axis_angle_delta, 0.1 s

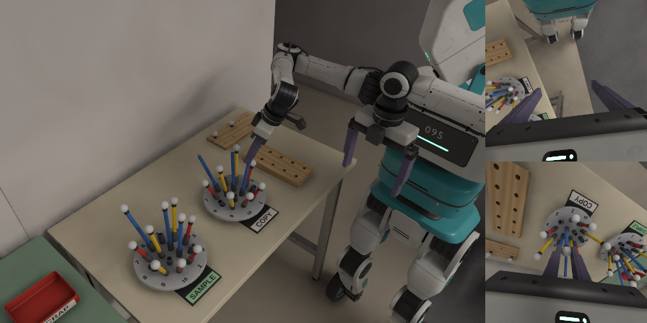R 421 -407 203, 23 -28 -93, 89 45 8, 23. L 370 -28 357, 0 0 -100, 0 100 0, 128. Base. Camera 1049 285 988, -50 -57 -65, -75 66 0

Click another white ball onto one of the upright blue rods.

right position: 0.0 -0.1 -0.4; rotation: 0.30 0.95 -0.05 0.9; gripper: 0.0
left position: 0.2 -0.1 0.0; rotation: 0.65 0.76 0.02 0.1
base: 0.0 0.0 0.0
